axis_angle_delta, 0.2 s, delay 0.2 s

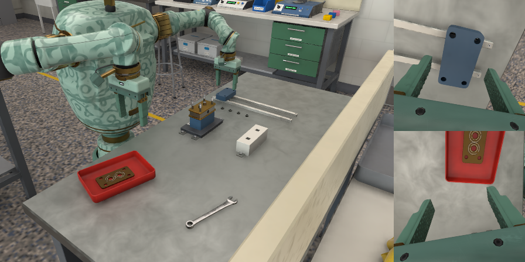R 450 -243 212, 0 0 -100, -100 -4 0, 74. L 338 389 73, 0 0 -100, -100 -5 0, 74. Base. Camera 1075 -732 629, -54 67 -51, 78 63 0

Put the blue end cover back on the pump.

right position: 0.0 0.0 0.0
left position: 0.0 0.1 -1.3; rotation: 0.68 -0.72 0.12 0.2
base: 0.0 0.0 0.0
